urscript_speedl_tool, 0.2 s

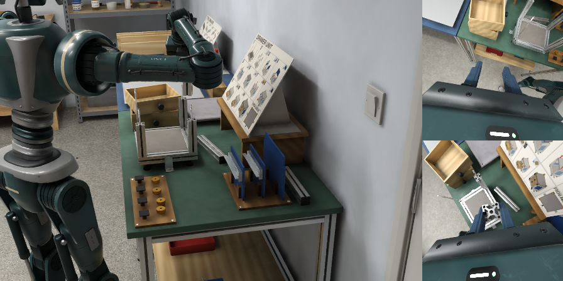R -88 468 1685, 7 86 51, 99 1 -15, 30. L -614 491 1892, 62 77 18, 27 0 -96, 46. Base. Camera 1641, -1 41 91, 100 2 0

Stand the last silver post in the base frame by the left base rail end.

speedl(in_tool([0.102, -0.243, 0.066, 0.17, 0.05, -0.33]), a=5) # right
rq_move(255) # right
speedl(in_tool([0.000, 0.000, 0.000, 0.00, 0.00, 0.00]), a=5) # left
rq_move(149) # left
set_base([0.000, 0.000, 0.00])
